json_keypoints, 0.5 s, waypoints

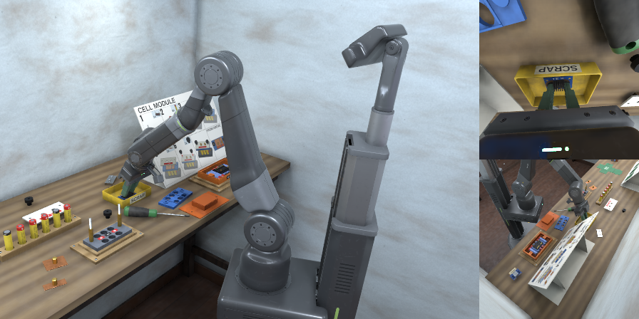R 551 -182 844, 39 -15 -91, 37 93 0, 21. Base. Camera 15 1059 1587, 12 -90 -41, -98 -17 8
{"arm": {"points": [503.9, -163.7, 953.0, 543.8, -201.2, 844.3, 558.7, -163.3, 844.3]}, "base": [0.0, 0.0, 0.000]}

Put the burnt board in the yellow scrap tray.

{"arm": {"points": [504.1, -163.1, 952.1, 540.8, -208.5, 843.4, 562.0, -154.8, 843.5]}, "base": [-0.1, 0.0, 0.000]}
